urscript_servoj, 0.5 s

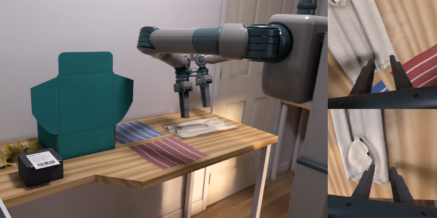R joints 82 28 -101 74 -78 85 -22, 627 -186 91, -31 4 -95, 87 -39 -30, 36. L joints 88 19 -110 93 -80 77 -43, 542 72 93, -25 6 -97, -89 39 25, 35. Torso joints 807. Base. Camera -497 1156 547, 71 -65 -27, -66 -75 6
servoj([1.4340, 0.4882, -1.7558, 1.2990, -1.3647, 1.4901, -0.3841]) # right
rq_move(184) # right
servoj([1.5292, 0.3359, -1.9112, 1.6144, -1.3999, 1.3516, -0.7455]) # left
rq_move(184) # left
set_torso([0.807])
set_base([0.000, 0.000, 0.0000])

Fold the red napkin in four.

servoj([1.4863, 0.5730, -1.7853, 1.4537, -1.4139, 1.4194, 0.0326]) # right
servoj([1.5707, 0.2663, -1.9159, 1.8727, -1.6186, 1.2734, -0.7165]) # left
set_base([0.000, 0.000, 0.0002])
